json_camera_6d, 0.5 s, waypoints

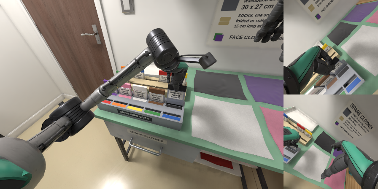R 285 -108 247, 7 75 66, 33 -64 69, 96, tips 15 -12 123, 21 106 124, 4 106 125, -13 107 122, -28 104 102. L 142 -29 444, 13 72 68, -58 61 -54, 3, tips 15 -36 124, 16 -55 125, 4 -52 125, -12 -49 121, -28 -52 109. Base. Head 20 30. Camera 1230, -7 -75 -66
{"right": {"position": [0.285, -0.108, 0.247], "rotation": [-0.940, -0.171, 0.296, 0.334, -0.638, 0.693], "gripper": 0.096, "thumb": [0.015, -0.012, 0.123], "index": [0.021, 0.106, 0.124], "middle": [0.004, 0.106, 0.125], "ring": [-0.013, 0.107, 0.122], "little": [-0.028, 0.104, 0.102]}, "left": {"position": [0.142, -0.029, 0.444], "rotation": [0.805, 0.322, -0.498, -0.579, 0.609, -0.542], "gripper": 0.003, "thumb": [0.015, -0.036, 0.124], "index": [0.016, -0.055, 0.125], "middle": [0.004, -0.052, 0.125], "ring": [-0.012, -0.049, 0.121], "little": [-0.028, -0.052, 0.109]}, "base": [0.000, 0.000, 0.000], "head": [0.349, 0.523]}

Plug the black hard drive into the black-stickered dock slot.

{"right": {"position": [0.284, -0.108, 0.246], "rotation": [-0.940, -0.171, 0.296, 0.334, -0.639, 0.693], "gripper": 0.096, "thumb": [0.015, -0.012, 0.123], "index": [0.021, 0.106, 0.124], "middle": [0.004, 0.106, 0.125], "ring": [-0.013, 0.107, 0.122], "little": [-0.028, 0.104, 0.102]}, "left": {"position": [0.143, -0.020, 0.452], "rotation": [0.800, 0.327, -0.503, -0.586, 0.606, -0.538], "gripper": 0.000, "thumb": [0.015, -0.064, 0.111], "index": [0.020, -0.036, 0.116], "middle": [0.004, -0.046, 0.121], "ring": [-0.012, -0.047, 0.120], "little": [-0.028, -0.052, 0.109]}, "base": [0.000, 0.000, 0.000], "head": [0.349, 0.523]}
